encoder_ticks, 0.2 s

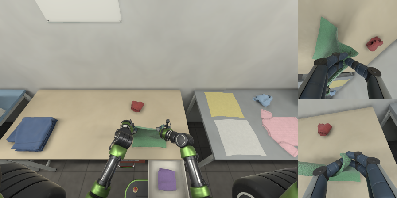R joints -9 -20 116 46 -57 71, 477 -96 979, 67 7 -74, 3 -100 -7, 0, tips 0 -5 141, 12 6 144, -12 6 144. L joints -21 -19 118 -33 -45 -119, 478 105 979, 41 -22 -88, 87 38 31, 0, tips 0 2 140, 12 -7 144, -12 -9 145. Torso joints 762. Base. Head 0 52. Camera 107 0 1762, 62 0 -78, 0 -100 0
1945,1819,3373,2573,1397,2854,0,0,-5,141,12,6,144,-12,6,144,1810,1836,3388,1676,1538,691,0,0,2,140,12,-7,144,-12,-9,145,762,0,0,2048,2048,2635

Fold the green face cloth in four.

1956,1873,3313,2572,1374,2865,0,0,14,130,12,-10,136,-12,-10,136,1836,1884,3328,1712,1548,648,0,0,-14,130,12,9,136,-12,10,135,762,0,0,2048,2050,2635
